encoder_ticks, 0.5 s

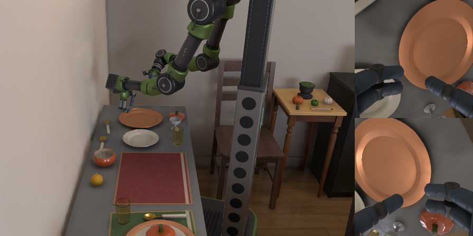R joints 26 8 79 55 -102 78, 491 -278 883, 5 29 -96, -16 -94 -30, 26, tips 0 -22 130, 12 21 131, -12 21 131. L joints -15 19 64 58 -82 87, 532 -41 883, -5 -29 -96, -17 -94 29, 26, tips 0 22 130, 12 -21 131, -12 -21 131. Torso joints 759. Base. Camera -243 1730 1768, 24 -87 -44, -96 -29 4
2344,2139,2942,2679,891,2937,26,0,-22,130,12,21,131,-12,21,131,1873,2260,2777,2703,1120,3034,26,0,22,130,12,-21,131,-12,-21,131,759,0,0,2048

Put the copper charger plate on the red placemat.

2344,2138,2945,2679,890,2938,26,0,-22,130,12,21,131,-12,21,131,1873,2260,2779,2702,1119,3035,26,0,22,130,12,-21,131,-12,-21,131,707,0,0,2048
